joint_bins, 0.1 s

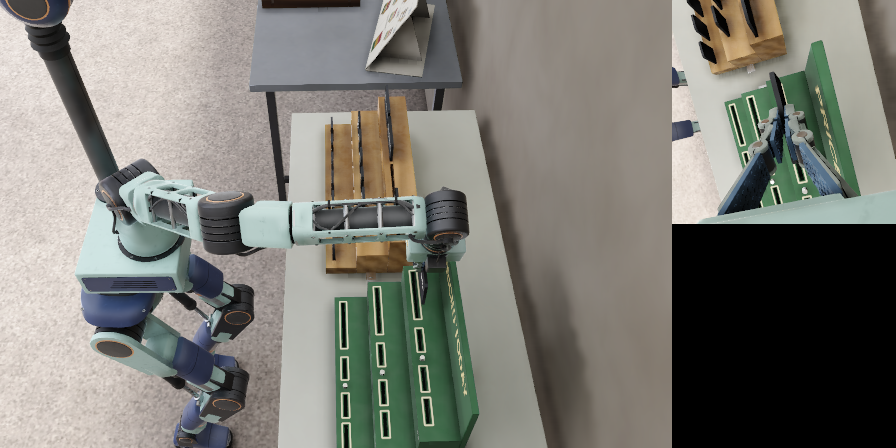R joints 48 60 70 50 -36 95 -89, 613 -158 274, 0 33 -94, 100 0 0, 5. Torso joints 343. Base. Camera 447 -860 1310, 0 61 -79, 100 -1 -1

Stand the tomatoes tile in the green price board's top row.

128 128 128 129 128 128 128 0 128 128 128 128
